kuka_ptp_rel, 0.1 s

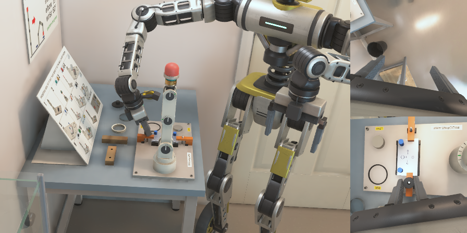R joints 68 59 -104 83 106 -67 58, 362 -319 64, -30 27 -91, 68 74 0, 25. L joints 90 38 -76 77 -93 104 -142, 528 235 353, 0 0 -100, 0 100 0, 110. Torso joints 454. Base. Camera 1469 452 936, -74 -44 -51, -55 83 8

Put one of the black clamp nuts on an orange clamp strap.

R: GRIP(12.3)
